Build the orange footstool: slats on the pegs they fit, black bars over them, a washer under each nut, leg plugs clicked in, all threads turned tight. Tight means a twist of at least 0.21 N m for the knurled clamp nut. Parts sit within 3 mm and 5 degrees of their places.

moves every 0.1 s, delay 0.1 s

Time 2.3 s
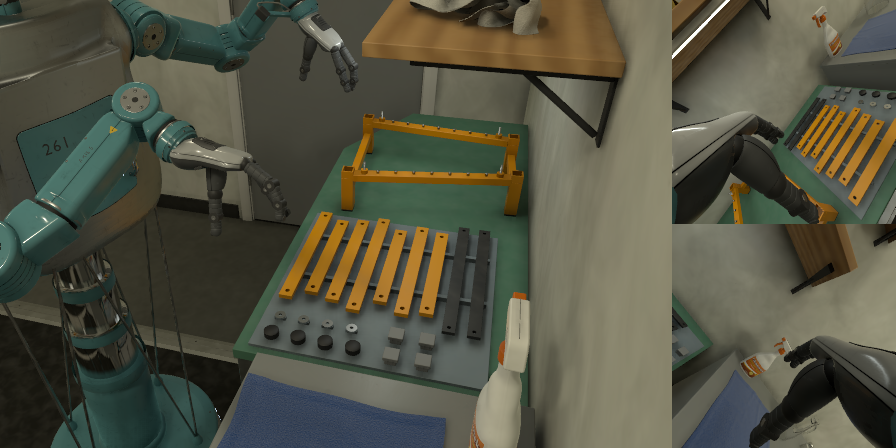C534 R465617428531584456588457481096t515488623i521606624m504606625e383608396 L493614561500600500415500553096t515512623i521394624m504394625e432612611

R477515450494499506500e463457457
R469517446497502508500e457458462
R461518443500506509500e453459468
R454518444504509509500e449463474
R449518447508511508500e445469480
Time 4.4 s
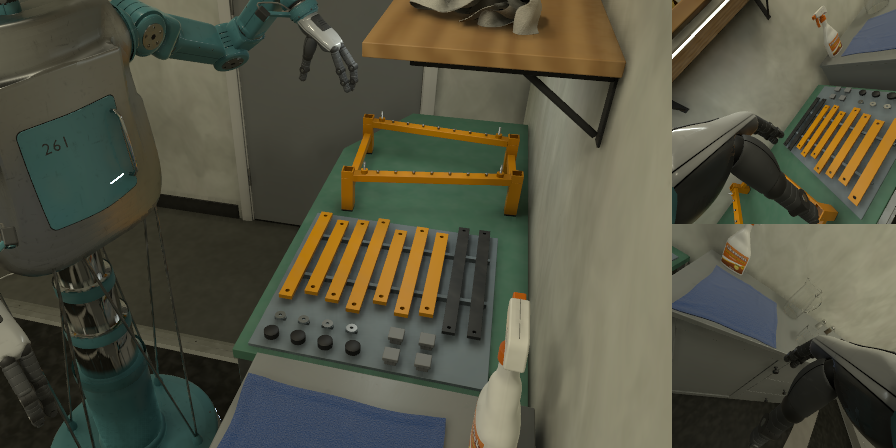C534 R399645380500600500572500430096t515488623i521606624m504606625e312578377 L493614561500600500415500553096t515512623i521394624m504394625e432611612

L500504500e503509496
Re498505500 L500507500e503511496
Re498507500 L500509500e502512497
Re498511500 L500511500e502514497
R500499500e497513500 L500513500e502516497
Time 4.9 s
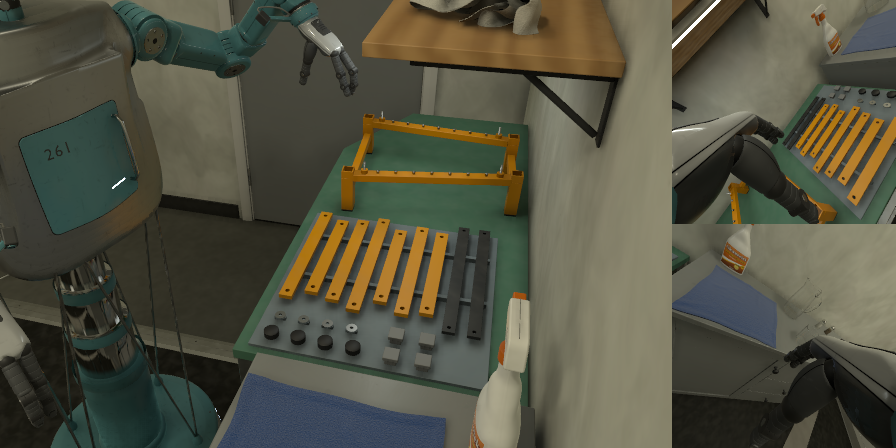C534 R399644380500600500572500431096t515488623i521606624m504606625e311582377 L493618561500600500415500553096t515512623i521394624m504394625e433618610

Re497515500 L500515500e503518497
Re497517500 L501517500e503520497
Re498518500 L501518500e503521496
R500499500e499519500 L500519500e502522496
Re499519500 L500520500e502523496
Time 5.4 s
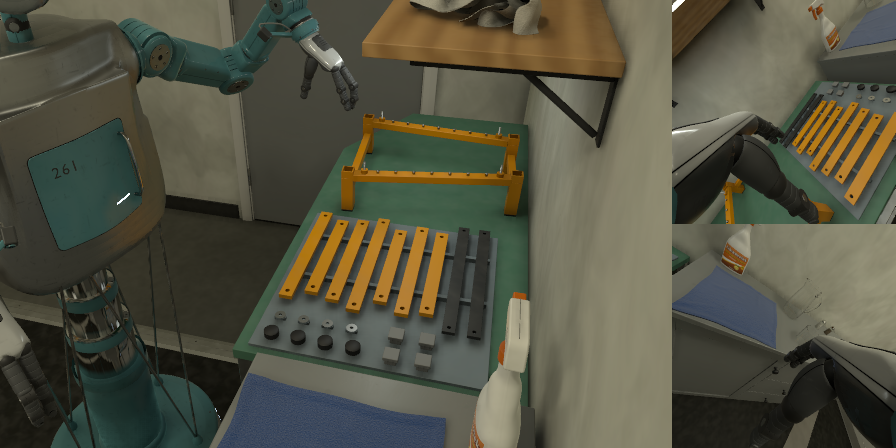C534 R399644380500600500572500431096t515488623i521606624m504606625e310591377 L493627561500600500415500553096t515512623i521394624m504394625e434629608

Re500518499 L500521500e502524496
Re501518499 L500522500e502525496
Re501520499 L500523500e502525496
Re502520498 L500523500e502525496
Re503519498 L500522500e502524496
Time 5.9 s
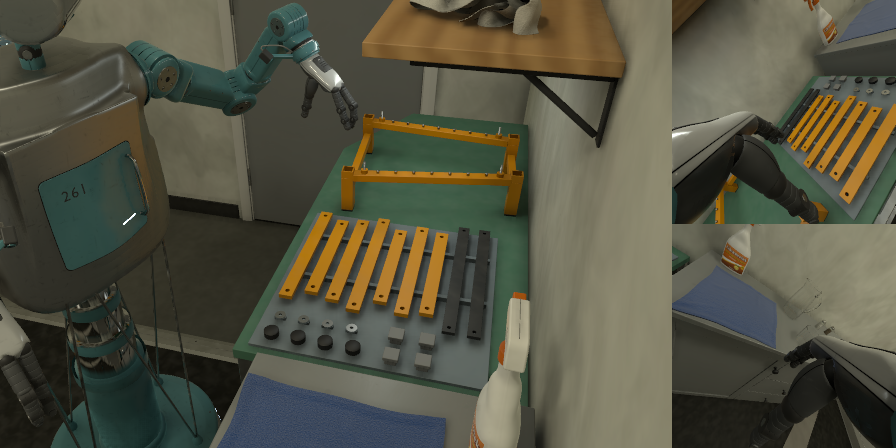C534 R399644380500600500572500431096t515488623i521606624m504606625e310599376 L493637561500600500415500553096t515512623i521394624m504394625e435640606

Re504518498 L500521500e502524496
Re504518497 L500521500e503524496
Re505518497 L500520500e504523496
Re505518497 L500519500e504522497
Re506517497 L500517500e505521497
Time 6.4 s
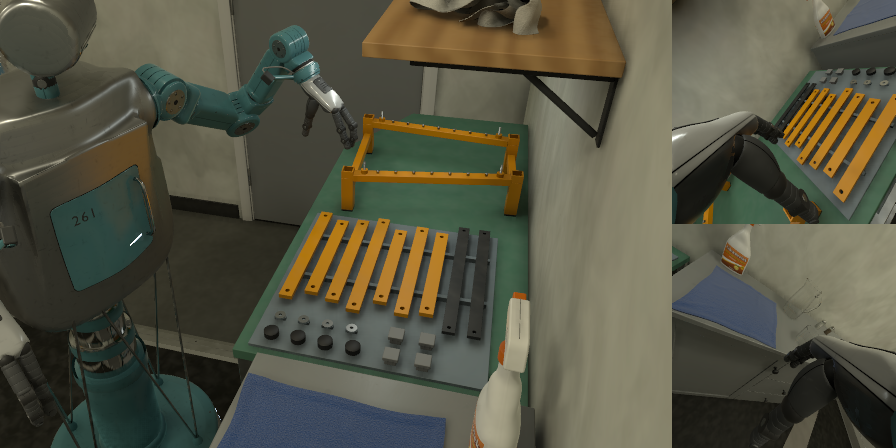C534 R399644380500600500572500431096t515488623i521606624m504606625e311610375 L493649561500600500415500553096t515512623i521394624m504394625e436653604

Re506514497 L500515500e505519497
R501501500e505511497 L500513500e503516497
Re504509498 L500511500e501513497
Re503507498 L499510500e501511498
L499508500e500509499
